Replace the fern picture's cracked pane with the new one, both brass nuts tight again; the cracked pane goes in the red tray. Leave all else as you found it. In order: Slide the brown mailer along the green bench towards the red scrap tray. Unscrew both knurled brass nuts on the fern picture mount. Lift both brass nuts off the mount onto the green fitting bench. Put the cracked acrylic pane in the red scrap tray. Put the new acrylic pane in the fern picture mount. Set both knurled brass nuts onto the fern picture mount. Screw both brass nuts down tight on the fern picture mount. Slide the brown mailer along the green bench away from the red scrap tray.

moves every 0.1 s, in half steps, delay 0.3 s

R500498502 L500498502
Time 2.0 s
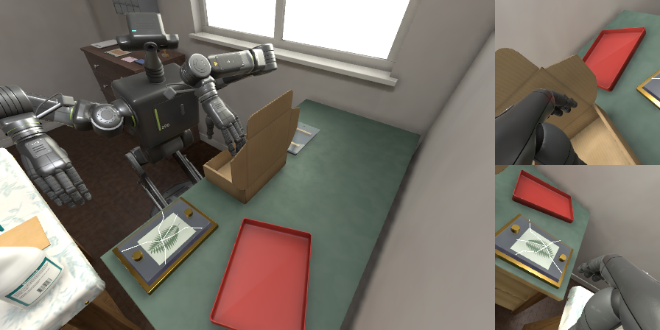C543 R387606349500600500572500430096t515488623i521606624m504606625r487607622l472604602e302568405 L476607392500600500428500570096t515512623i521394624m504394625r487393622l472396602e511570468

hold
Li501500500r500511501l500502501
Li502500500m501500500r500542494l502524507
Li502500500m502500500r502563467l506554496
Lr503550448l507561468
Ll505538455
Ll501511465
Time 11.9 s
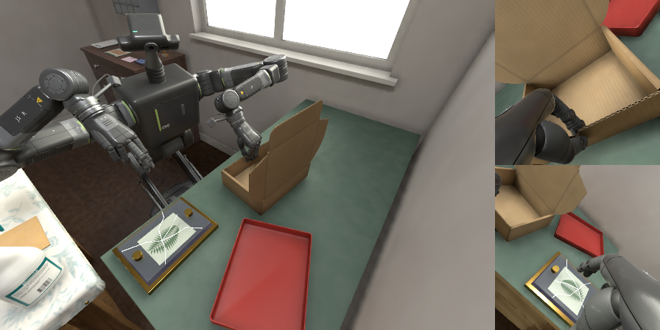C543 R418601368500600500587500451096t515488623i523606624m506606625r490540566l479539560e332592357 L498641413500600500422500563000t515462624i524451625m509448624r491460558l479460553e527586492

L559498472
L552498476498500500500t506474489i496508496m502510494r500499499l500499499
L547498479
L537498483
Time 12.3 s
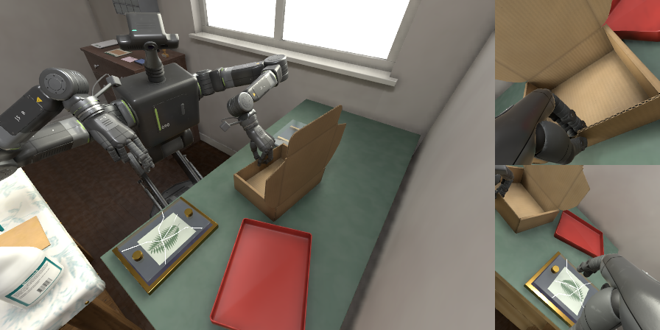C543 R418601368500600500587500451096t515488623i523606624m506606625r490540566l479539560e332591357 L510641408500600500422500563000t513462624i524452625m503449624r490459557l478459552e528587494

L528498488i498509496r500498499
hold
L504498499
hold
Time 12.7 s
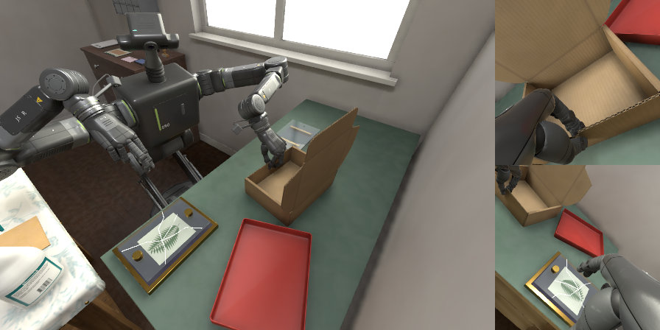C543 R418601368500600500587500451096t515488623i523606624m506606625r490540566l479539560e332591357 L519642403500600500422500563000t514463624i523451625m507449624r490458556l478458551e528589494

hold
Lt503486495i499504498m499505497
Lt499500500i500499500m500501500
Lt500501500m500499500
Lt500501500i500498501m500498500
Lt501501500i500497501m500497500
Lt501501499i500496501m500497500
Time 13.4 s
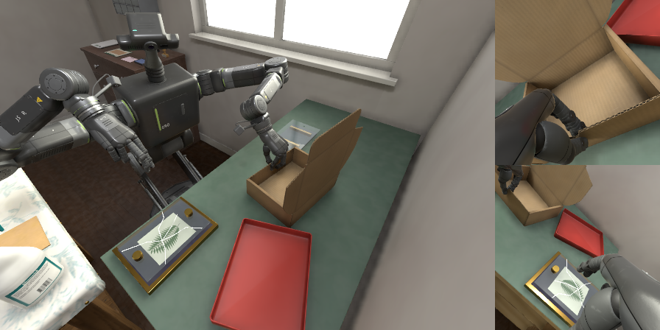C543 R418601368500600500587500451096t515488623i523606624m506606625r490540566l479539560e332591357 L520642402500600500422500563000t514464624i524452625m507449624r490457556l478458551e528589493

Lt501507499i500486500m500491500r500502504l500501503
Lt501512500i500477500m500486501r500501503
Lm499487501r500502507l501502506
Lt500505500i500490499m499492501r500501504l500501503
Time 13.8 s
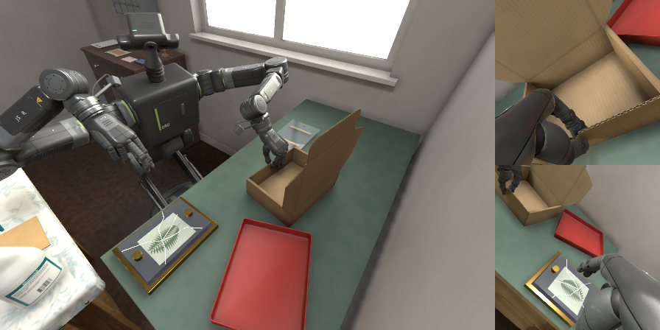C543 R418601368500600500587500451096t515488623i523606624m506606625r490540566l479539560e332591357 L520642403500600500422500563003t514466625i523451625m507446624r490457556l478458551e528589493

Lr500500504l500500503
Lt500499500i500501500r500500502l500500502
L500496502r500500502
L500492502r500500502
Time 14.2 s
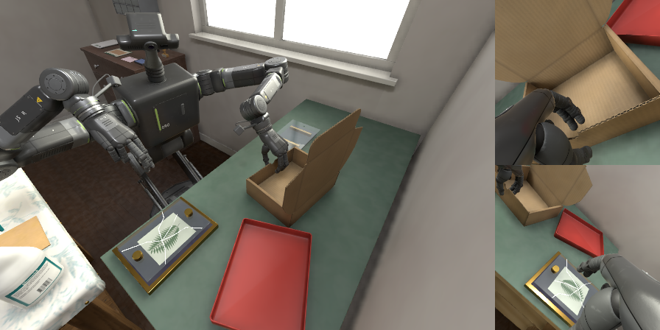C543 R418601368500600500587500451096t515488623i523606624m506606625r490540566l479539560e332591357 L520642402500600500422500563031t515477624i523430625m507432625r490459561l478460556e528589493

L500486502r500500502l501500501
L498480502r500501501
L498468502
L500454502l500501501e495474503
L500446502
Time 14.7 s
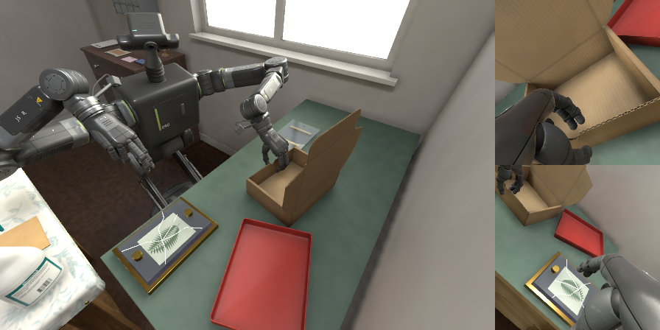C543 R418601368500600500587500451096t515488623i523606624m506606625r490540566l479539560e332591357 L520641402500600500422500563031t515476624i523430625m506431625r490459565l478460558e528589493

L500452502
L498464502
hold
hold
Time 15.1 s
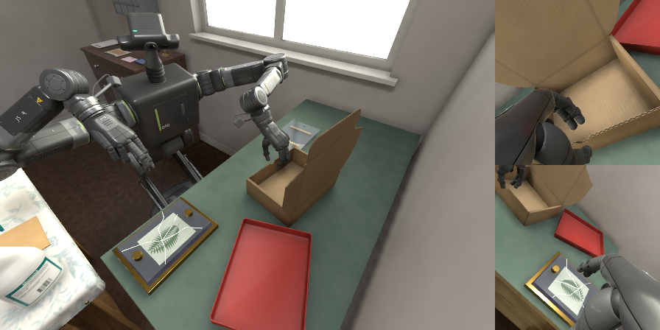C543 R418601368500600500587500451096t515488623i523606624m506606625r490540566l479539560e332592357 L520633403500600500422500563031t515476624i523430625m506431625r490460566l479461560e527585494

hold
R499496504 L500498502
Re505504497 L500496502
R499494504e511510493 L500494502e502506500
Re518516490 Le505514497
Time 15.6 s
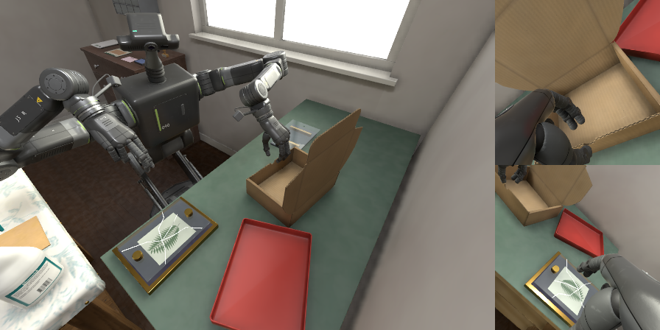C543 R418601368500600500587500451096t515488623i523606624m506606625r490540566l479539560e332592357 L520629403500600500422500563031t515476624i523430625m506431625r490460566l479461560e527583494

Re522522487 L499496504e507522496
Re525526484 L499494504e507526496
Re529528483 Le509530494
Re531528483 Le508530492
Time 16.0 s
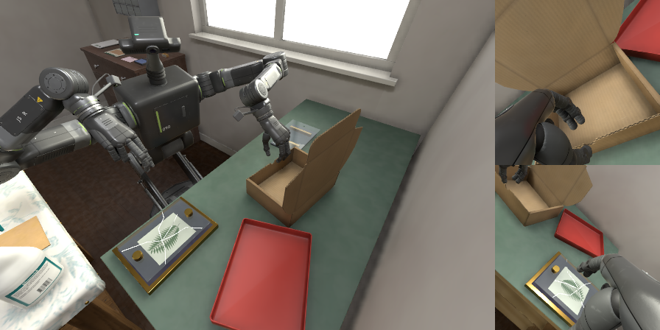C543 R418601368500600500587500451096t515488623i523606624m506606625r490540566l479539560e334593356 L520629402500600500422500563031t515476624i523430625m506431625r490460566l479461560e527584494

Re531526483 L500498502e508530492
R498498502e529522485 L500498502e508526492
Re522518489 Le506522492
R501502504 L498500502
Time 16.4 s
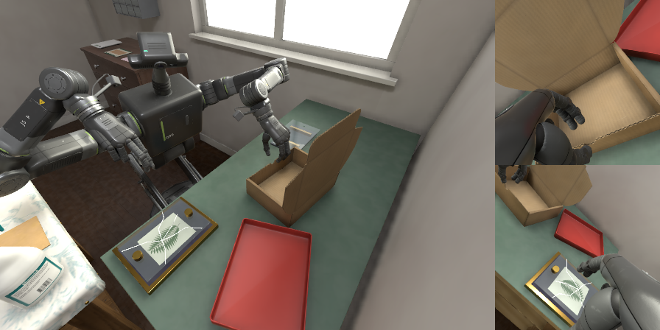C543 R418601368500600500587500451096t515488623i523606624m506606625r490540566l479539560e339599353 L520629403500600500422500563031t515476624i523430625m506431625r490460566l479461560e529590493

R501500504
hold
hold
hold
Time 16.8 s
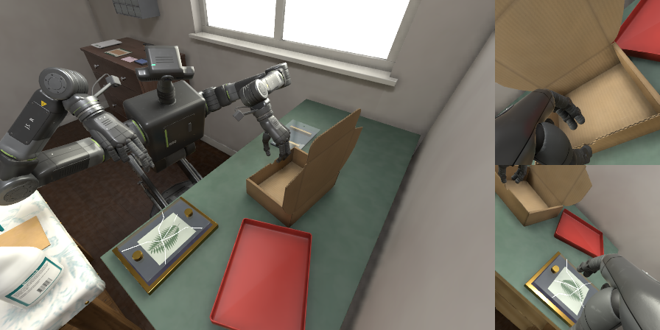C543 R418601368500600500587500451096t515488623i523606624m506606625r490540566l479539560e343602351 L520629403500600500422500563031t515476624i523430625m506431625r490460566l479461560e530594491

L500500502
hold
B501501496
B504502485
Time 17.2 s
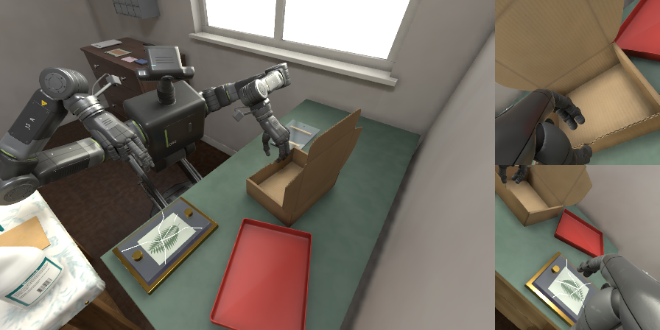C543 R418601369500600500587500451096t515488623i523606624m506606625r490540566l479539560e343602351 L520629403500600500422500563031t515476624i523430625m506431625r490460566l479461560e530594491

R500498502 B508504468
B512505453
B515507441
B517508433
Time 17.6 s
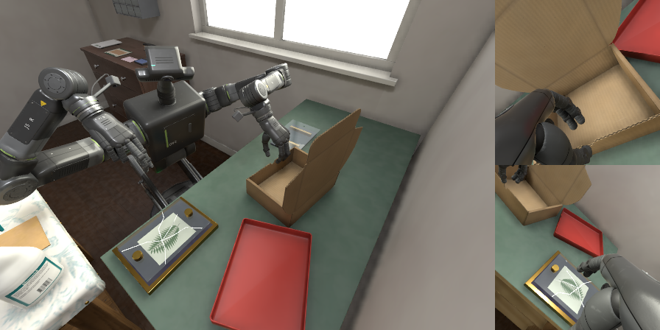C543 R416601368500600500586500449096t515488623i523606624m506606625r490540566l479539560e342602351 L519629401500600499424500564031t515476624i523430625m506431625r490460566l479461560e531594489

B518508430
B517507431
B515507439
B513506448
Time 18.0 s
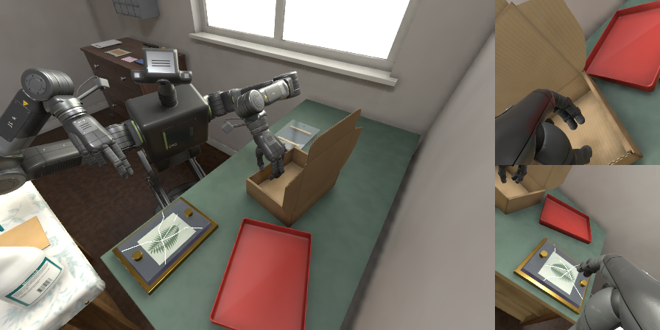C543 R405601364500600500577500436096t515488623i523606624m506606625r490540566l479539560e328602360 L511629379500600500435500576031t515476624i523430625m506431625r490460566l479461560e537594465

B510504463
B505502479
hold
hold
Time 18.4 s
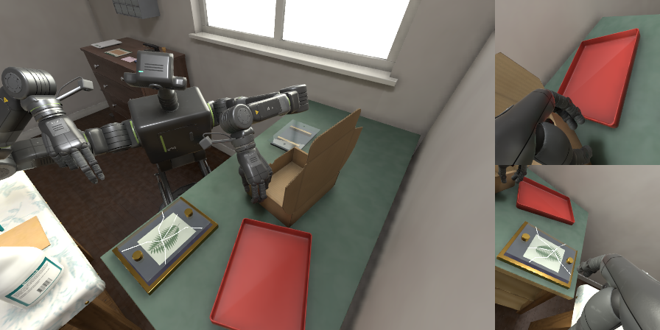C543 R390601362500600500564500423096t515488623i523606624m506606625r490540566l479539560e314602372 L498629358500600500450500587031t515476624i523430625m506431625r490460566l479461560e539594437

hold
hold
hold
R508504492500514500500t500505501i500491501m500494500 L492498502500514500500t500506500i500495500m500494500
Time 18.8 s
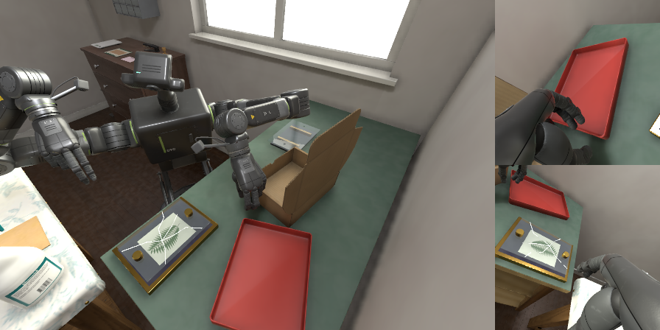C543 R387601362500600500561500421096t515488623i523606624m506606625r490540566l479539560e312602375 L494629354500600500453500588031t515476624i523430625m506431625r490460566l479461560e539594432

R518510482500530500500t500511501i500486501m500489500 L482498504500528500500i500494500m500493500
R532520468500548500500t500511501i501486500m500488500 L470498505500548500500
R543528455500564500500t500513500i501489500m500488500e544468470 L462500504500566500500
R553536443498582500500t500512500i500488500m500488500e563446469 L451502503500584500500
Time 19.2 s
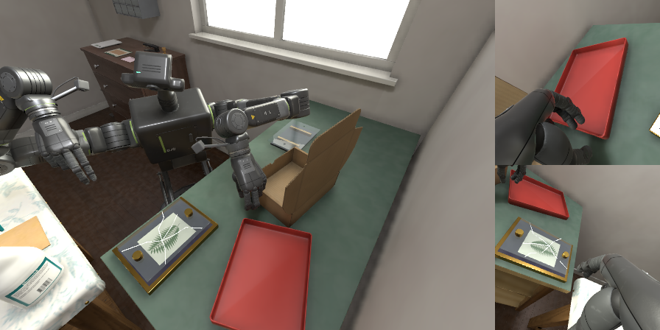C543 R388601362500600500559500419096t515489623i523603625m506605625r490540566l479539560e312602375 L494629354500600500455500590033t515477624i523429625m506429625r490460566l479461560e539594432

R557540436498592500500t500512500i500487500m500488500e576428475 L444502504498594502500
R560542431498598500500t500512500i500495500m500488500e590418480 L440502505498600502500
R562542429498600500500t500504500i500496500m500495500e607416482 L438502506498602502500
R560542429498600500500t500503500m500495500e620422485 L439504503500602500500
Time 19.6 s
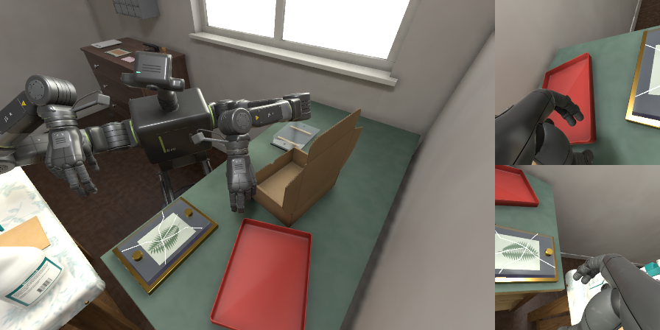C543 R395607353500600501522501402067t515505624i524585625m506589625r490540566l479539560e320595370 L487629354501600501495500600043t515482624i523424625m506424625r490460566l479461560e541599433

R558542430498596500500t500503500e628428494 L439502501500602500500
R553546435498588498500t500509499i500496499m500495499r500500499l500500499e625450492 L437502504500602502500
R548550442498574498500t500501500i500499500m500499500r500500499e617472490 L437502504498602502500
R540554452498556498500t499500500r499500500e598490488 L435504504498602502500
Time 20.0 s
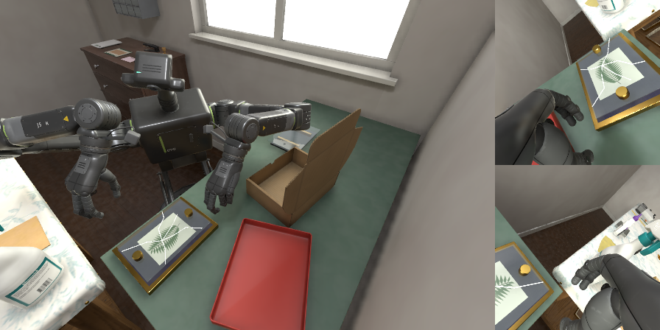C543 R407616339500600501457500409049t515514624i524577625m506579625r490540566l479539560e340580366 L475630355500600500559500581043t515482624i523424625m506424625r490460566l479461560e540606428

R532554462498538500500t500498500r500500501e576508483 L435508504500598500500
R524552470498522498500l500500501e553520480 L435520504500580500500
R519552477500514498500 L439528503498560500500
R514544482 L453534502500536500500
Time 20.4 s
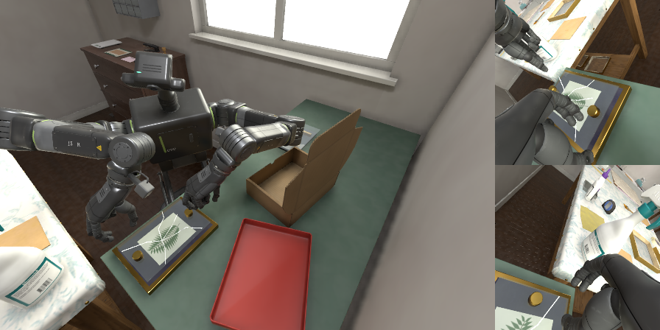C543 R417626327499600500418500442043t515518624i524575625m506575625r490540566l479539559e362573365 L463631355500600500597500526043t515482624i523424625m506424625r490460566l479461560e531611414

R512530489500504500500 L470526503500518500500
R507514494 L484514504500506498500
hold
R500498502
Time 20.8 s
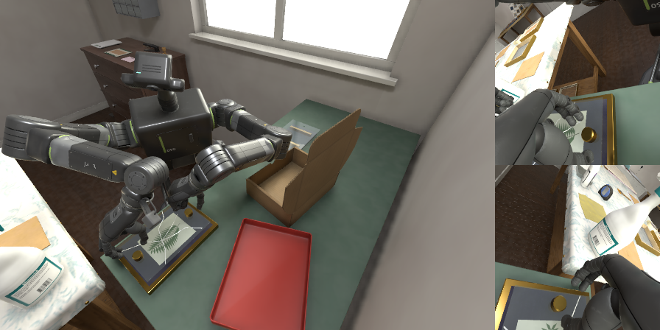C543 R421636322500600500412500453043t515518624i524576625m506576625r490540567l479539560e370577361 L452636355499600500598501482043t515482624i523424625m506424625r490460566l479461560e519615404

hold
hold
hold
hold
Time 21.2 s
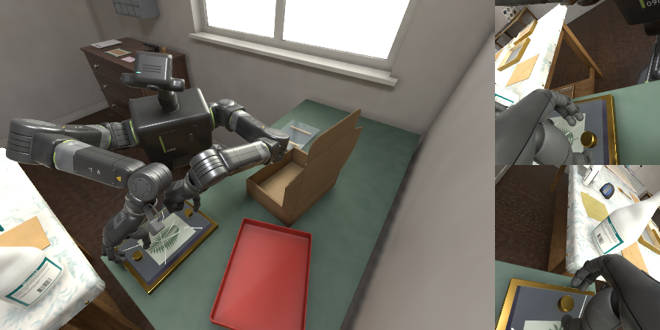C543 R422638321500600500412500453043t515518624i524576625m506576625r490540567l479539560e372578360 L450638355500600500598500479043t515482624i523424625m506424625r490460566l479461560e518616403

R499496504
hold
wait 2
R500500502t500502500i500497500m500497500 L500502502t500496500i500503500m500503500
R502506500502500498500t500505500i500495500m500495500 L500506502500500498500t500494500i500505500m500505500
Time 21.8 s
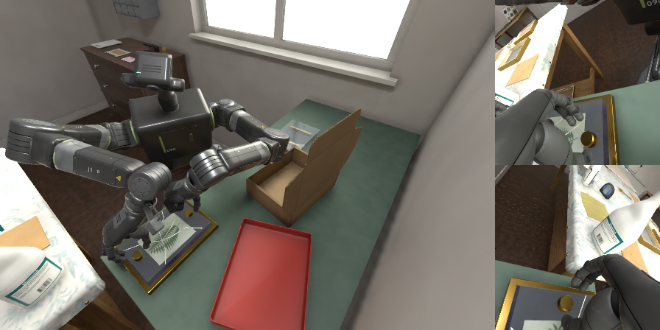C543 R422638321500600500412500453043t515518624i524576625m506576625r490540567l479539560e371578360 L450638355500600500598500479043t515482624i523424625m506424625r490460566l479461560e518616403

R502512500501500496500i500495500m500495500 L500514502499500496500m500505500
R500516500503500493500t500504500 L500516502499500494500i500501500m500501500
R498518502503500493500t500503500i500498500m500498500r500500499l500500499 L498518502498500492500t501490498i500505499m500505499r500500499l500499498
R498518502503500493500t501513498i499493499m500493498r500500497l500500498 L498516502496500493500t500498500i500501500m500502500r499500500l501500500
R498514502503500495500t500501500i500499500m500499500r500500499l501500500 L498512502t501491498i500505499m500506499r500500498l500500499
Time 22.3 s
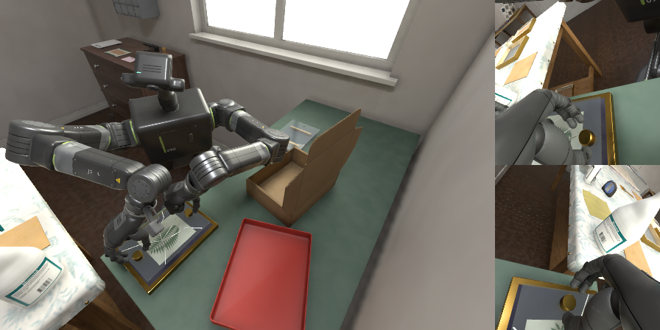C543 R422640321501600501412501453035t515521624i524571625m506571625r490540567l479539560e371579360 L450640355502600500598498479034t515477624i523428625m506428625r490460566l479461560e518616403

R500508502i500502500m500502500r500500501 L500508502500500498500t500505501i500499501m500499501r500500501l500500501
Rt499494501l500500501 L500504502
Rt500497501 Lt500506501i501498501
L500504502500502498500t500502500m500498500
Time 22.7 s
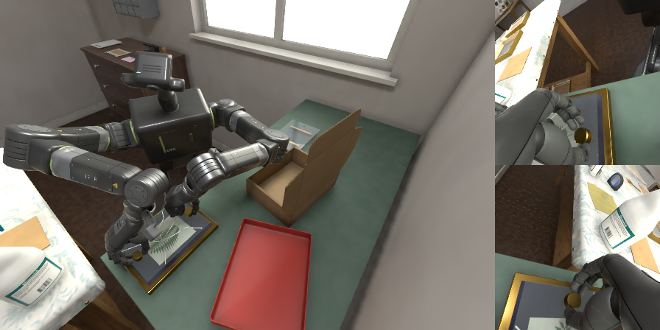C543 R422643321505600502412506453023t516528623i523566625m506566624r490540565l479539559e369581359 L450643355506600498598494479026t515473624i523431625m506432625r490460565l479461559e518617402

Ri501503501 Li501497501m500498500
Rt500501500i501504501m501501501 Lt500499500i501496501m500498500
R500498502498500502500t500507500i501498501m500496501 L502502502500500502500t500494500i500504500m500504500
R500496502496500509500i500497501 L502500502502500510500
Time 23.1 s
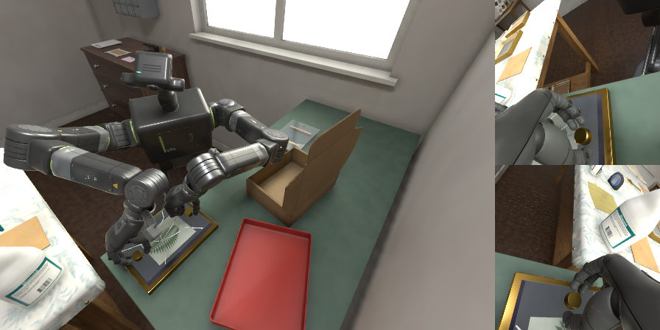C543 R422643321506600503412506453031t515523625i523568625m506569625r490540566l478539560e369581358 L450643355506600498598494479031t515477625i523432625m506431625r490460566l478461560e517617402

R500494502494498512500t500506500i500496500m500495500 L504498501503498512500t500494500i500504500m500505500
Rt500501500i500494500m500494500 L504498501502496508500t499500500i500505500m500505500
R500494502497494503500i500494500m500494500 L501496504500494502500t500501500i500504500m500505500
R498496502498492500500i500495500m500499500 L498496502500492500500i500500499m500502500
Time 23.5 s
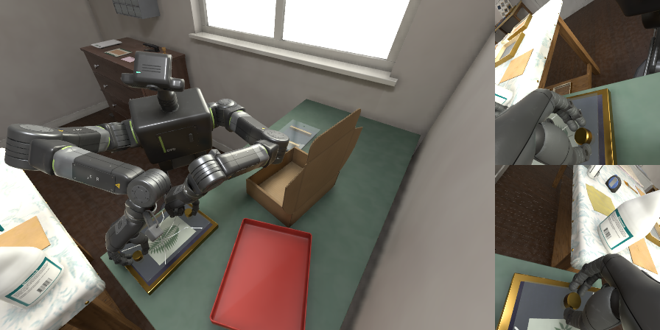C543 R422643321502600501412502453023t515528625i524566626m506566626r490540566l478539560e370581358 L450643355502600499598498479024t515473625i523435625m506434625r490460566l478461560e518618402

R501498504500484500500t501509498i499498499m500497498r500500499 L500498502500484500500t501488497i499505498m500504498r500500499l501500499
R501498504500472500500t502521494i499494497m500493496r500500497l501501498 L500498502500472500500t502477493i499509497m500508496r500500497l501500497e520494516
R500496502500450500500t502524492i498491496m500491496 L501498504500450500500t503475491i498512496m499510495
R498496502500420500500t501521493r500500497l501500497e436496508 L499496504500420500500t503481494i498509497m499507497r500500497l501500497
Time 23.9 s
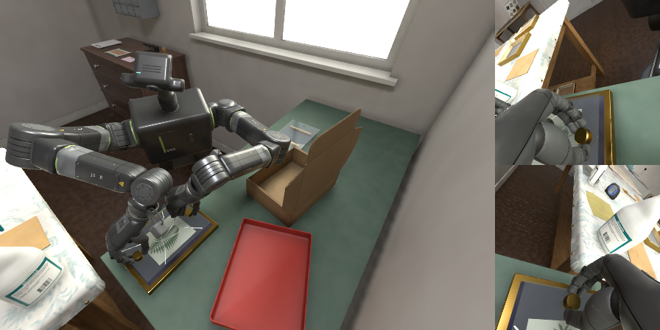C543 R422643321500600499414500449020t515527625i524561626m506563626r490540566l478539560e371580359 L450643355500600500599500484021t515474625i524437625m506438625r490460566l478461560e519619403

R498496502500400500500t501521493i498490497m499490496r500500497l501500497 L499498504500400500500t504480494i498511497m499508497r500500497l500500498e554466549
R498496502500392500500t501524491i498489496m499489495r500500497 L499496504498392500500t505478492i498512496m500509496r500500497l500500498
R500496502500392500500t502528489i498486495m499487494r500500497l500500498e399528508 L498496502498392500500t506474490i498515495m500511495r500500497l500500498
R498496500500392498500t502528489r500500497l500500498 L498498502498392500500r500500497l500499498
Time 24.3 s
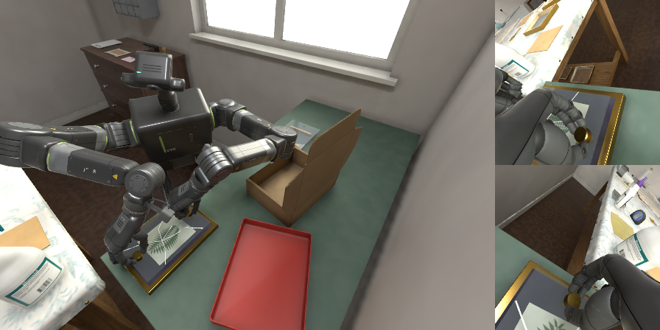C543 R422643321500600500440500420017t516530624i524561625m507562625r490540563l479539557e364579360 L450643355501600500597499523017t513470624i523437625m506439624r490460563l479461556e525617408

R498496500500392498500t501528489l500500498 L498498502500392500500l500499498
R498496500500390498500r500501497l500501498e414556509 L498498502500390500500r500499498l500499498
R500496500498392500500 L498498502500390500500
R500496500500396498500 L498498502498394500500
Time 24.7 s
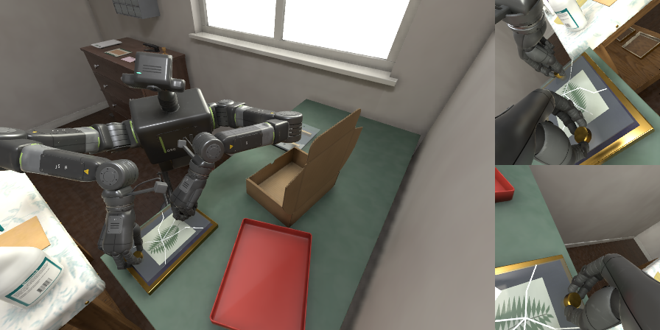C543 R422643321500600500508501400016t516531624i524561625m505562625r491540559l479540554e345584361 L450643355500600500558500581016t513469624i524438625m506439624r490460559l479460553e531606415

R500496500500400498500r499501499l500501499 L498498500500398498500t506474490r499499499l500499499e427452465
R500496500500402498500 L500498500500400498500
R500494500500402498500e504568474 L500496500500400498500e410462463
R500496500502398500500r500502499l500501499 L500498500500398498500r500498499
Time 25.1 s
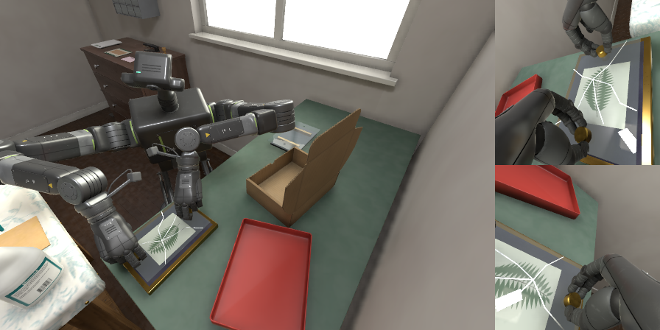C543 R422643321499600500571501430016t516531624i524561625m505562625r491541557l479541552e331594363 L450643355499600500491500600016t513469624i524438625m506439624r490459557l478459552e523595413

R502496502502392500500 L500498502500392498500e398460474
R503496503500388500500 L500498502500388500500e395464479
R503496503500388500500 L502496502500386500500e409496471
R503496503500416500500 L502496502502416500500
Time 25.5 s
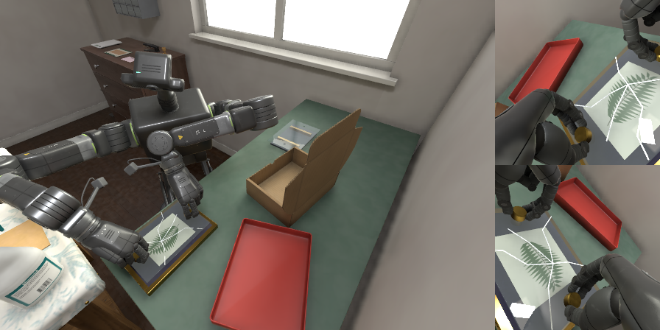C543 R422643321499600500598501480016t515531624i524561625m505562625r490542556l478542551e330606359 L450643355499600500438500578016t514469624i524438625m506439624r490458557l478458551e507588406

R505496503500456500500 L502496502502456498500
hold
R501496506 Lt507475490m500509496
Lt506482494i498512496m500506498
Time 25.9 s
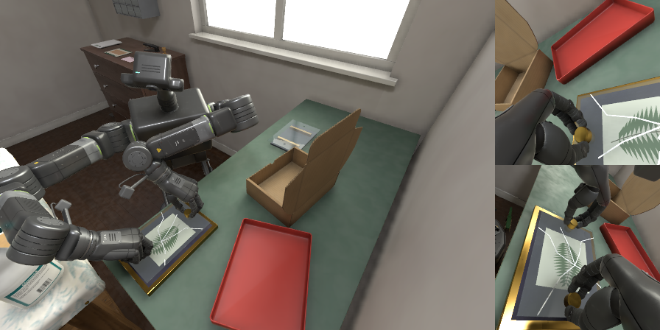C543 R422643320500600500588500547016t515531624i524561625m505562625r490543556l478542551e343610352 L450643355499600500402499521016t514469624i524438625m506439624r490457556l478458551e491585401

hold
R501496506500502500500t500519494i498491497m500492497 L500498502500502500500t503488497i498508498m500504499
R501496506500510500500t500505499i500498499m500498499 L500498502500510500500t500497499i499502499m500501499
R501496504500528500500t500499500i500501500m500501500 L501498504500528502500t499500500i500499500m500500499
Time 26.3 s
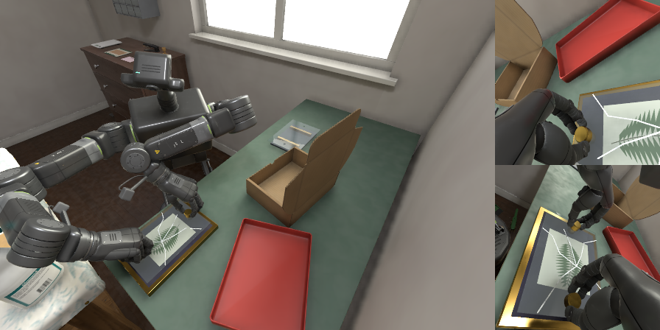C543 R422643320500600500586500552016t515531624i524561625m505562625r490543556l478542551e344610352 L450643355500600500401500516016t515470624i524437625m506439624r490457556l478458551e490585401

R501496504498564502500t501499500i500502500m500501500 L501498504500562502500t500501500i500499500m500499500e538480522
R501496504498596502500t501499500i500503500m500502500 L500498502500594500500t500501500i500499500m500498500e559472536
R501496504500610500500t501499500i500503500m500502500 L501496504500608500500t500502500i500498500m500497500
R500498502500608498500t501496499i500505500m500504499r500499502l500499501 L501498504500608500500t500503500i500497500m500496500
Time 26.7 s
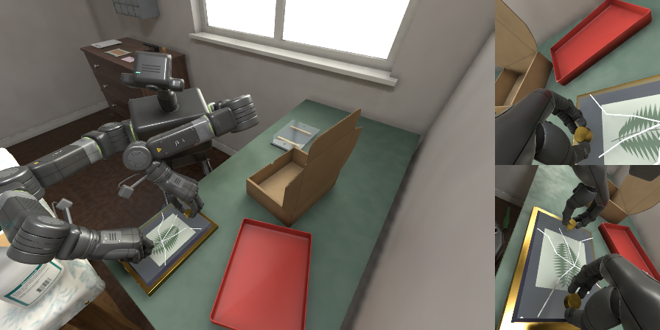C543 R422643321500600500591500541019t514528625i524562625m505563625r490543556l478542551e342610352 L450643355500600500404500527019t515471624i524436625m506438624r490457556l478458551e491585401

R502498502500604498500t500497499m501505499r500496504l501497503e467470528 L500500502500604502500i500497500
R502498502498602498500m501503500r500499505l500498503 L500498502498602502500
R501496504498602498500m501500500r500499503l501499506 L503496503498602502500i500500499r500501501l500501501
R501498504500602498500t500501500r500501505l501499505e523454503 L503498503498602500500i500501500r500502502l500501502
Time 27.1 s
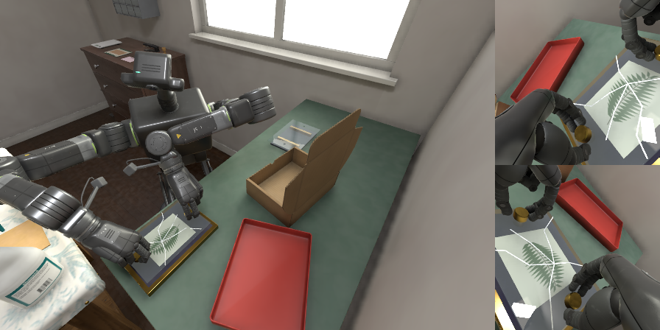C543 R422643321499600500598501481024t515527625i524565625m505566625r490543556l478542551e331606358 L450643355500600500437500578024t515473624i524433626m506435625r490457556l478458551e505583408

R503496503500602498500m500499500 L502498502500602500500
R502496502500602500500l500500502 L500498502500600500500r500500502
R500498502500602500500r500500502e577452485 L500498502500600502500r500500502l501500502
R500498502500602500500l500500501 L500498502500600502500
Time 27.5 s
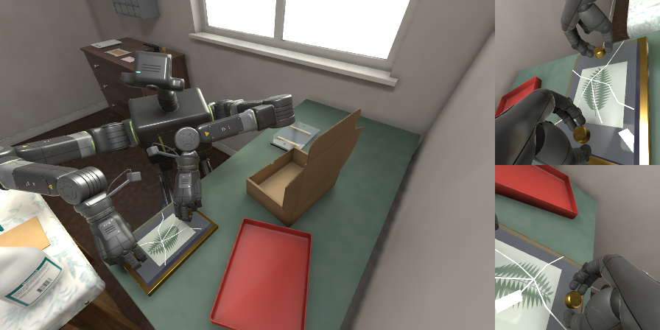C543 R422643321500600500564500423028t515525624i524568625m507569625r490541562l479539557e330599361 L450643355500600500502500600027t515474624i524432625m506433625r490458557l478459552e522591414

R500498502500604502500r500499501 L500498502498602502500r500500502e507594476
R501496504502606502500r500499501 L502496502498606500500l500501501
R501498504502610502500 L502500502500608500500r500500502l500500502
R501500504502612502500e610474496 L500498502500612500500m501499500r500500502l500500502
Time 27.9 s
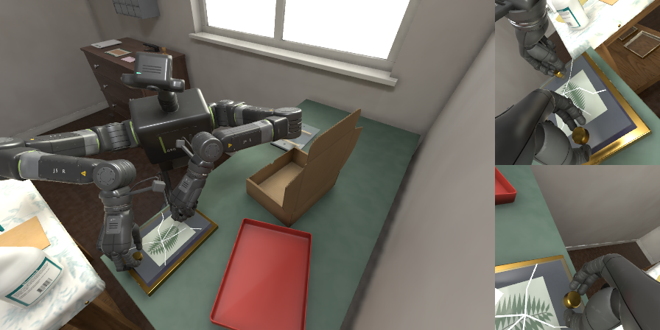C543 R422643321501600499493499400027t515526624i524568625m506568625r490541565l479539559e342590359 L450643355500600501570499572027t515474624i524432626m506433625r490459560l478459554e530603416

R501500504502614502500e613464509 L498498502500614500500r500500502l500500502
R501496504500586502500e584466516 L498498502498586502500r500500502l500500502
R501496504500544502500 L498498502498544500500r500500502
R499496504500512500500 Lr500500502
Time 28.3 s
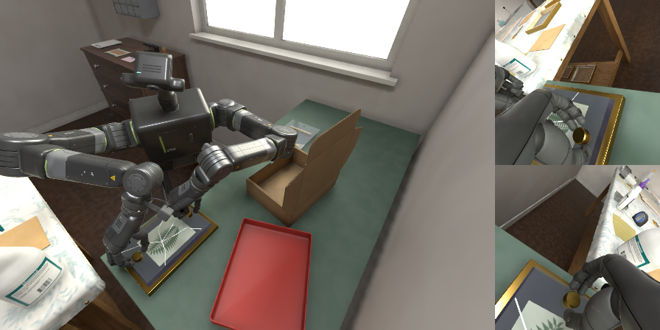C543 R422643320501600500428500431027t515526624i524568625m506568625r490540566l479539559e362585357 L450643355500600500600500507027t515474624i524432626m506432625r490459562l478460556e526617408

R499498504 L499496504500502498500
R500498502500500500500 L500498502r500501501l501501501
Lr500501501
R500498502
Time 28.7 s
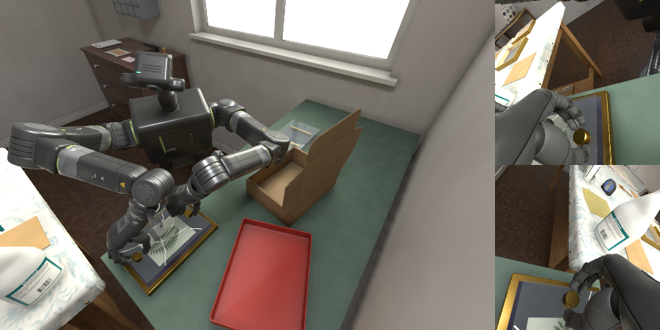C543 R422643321500600500411500454027t515526624i524568625m506568625r490540566l479539559e372580359 L450643355500600500598500478027t515474624i524432626m507432625r490459565l478460558e518619403

R498498502500498500500t500502500i500497500m500497500 L500498502500498500500t500496500i500505499m500503500
R498498502500496500500t500508500i500491500m500491500 L498498502500496500500i500506499m500509500
R500496502500488500500t500501500i499500500m500499500 L500498502500488500500t500496500i500505500m500504500
R500496502500476500500t501506499i499498499m500499499r500500498l500500499 L500498502500476500500t500501500i500504500m500504500
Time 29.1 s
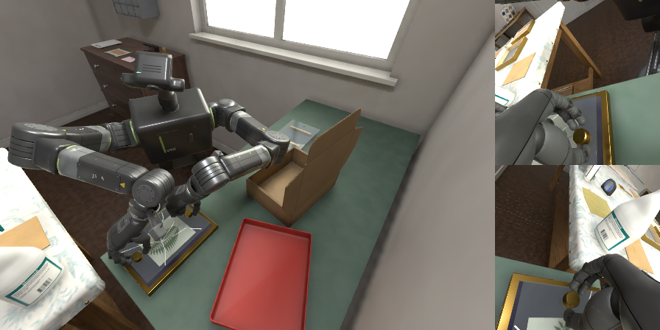C543 R422643321500600500411500454027t515526624i524568625m506568625r490540566l479539559e372580359 L450643355500600500598500478027t515474624i524432626m507432625r490460566l479461559e518619403

R500498502500456500500t501510497i499496498m500498498r500500497l501500497 L500498502500456500500i500504501m500499500
R500498502500428500500e446496506 L500498502500428500500t501495499i499501500m499504499
R500498500500404500500t500510498i499494499m500496499r500500497l501501497 L500498502500404500500t502487497i499503498m499506498r500500497l500500498
R500496500498394500500t500509498r500500497l501500497 L500498500500392500500t502482495i498506497m499509496
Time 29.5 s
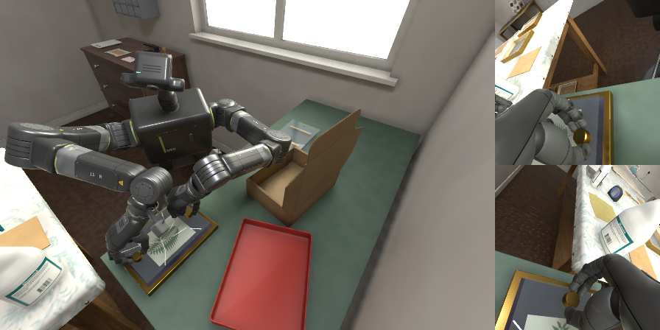C543 R422643321500600500415500448021t515529624i524566625m506565625r490540566l479539559e370580359 L450643355500600500599500486020t514473625i524438625m507436625r490460566l479461559e520619404

R500496500500390498500m500496499r500500497l500500498e399524508 L500496500498390500500m500510496r500500497l501500497
R500498500500392498500t501512496i499494498m500495498r500500497l500500498 L500496500498392500500i499507498r500500497
R500498502500390500500t501509498i500495499m500496499r500500497l500500498 L500496500498392500500l501499498
R500498502498390500500t501510497l500501498e410552510 L500496500500390500500t501485496r500500497l500500498
